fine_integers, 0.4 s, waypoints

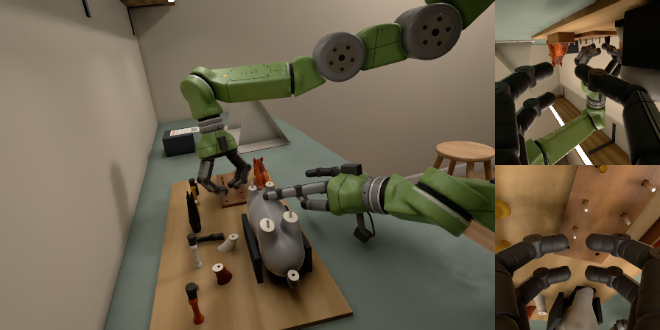R 617 -363 35, -5 26 -96, -98 -20 0, 15, tips 19 -16 131, 18 16 131, -18 15 130, -18 -15 131. L 494 -216 79, 37 -90 -22, 93 37 7, 21, tips 18 4 145, 18 -33 147, -18 -33 146, -18 107 125. Base. Camera 733 260 359, -24 -89 -38, -94 31 -12
61738,-36257,3506,-22916,18661,3111,1539,1887,-1558,13057,1842,1582,13082,-1842,1512,13041,-1842,-1515,13078,49404,-21627,7937,10921,15078,-7798,2124,1843,434,14506,1842,-3289,14677,-1842,-3280,14649,-1842,10671,12512,0,0,0

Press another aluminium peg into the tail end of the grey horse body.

61915,-36285,2387,-22905,18688,3036,1556,1885,-1552,13057,1842,1560,13078,-1842,1494,13040,-1842,-1512,13042,49220,-21491,6674,10562,15587,-8391,2167,1843,480,14528,1842,-3299,14671,-1842,-3311,14668,-1842,10650,12530,-18,-18,1
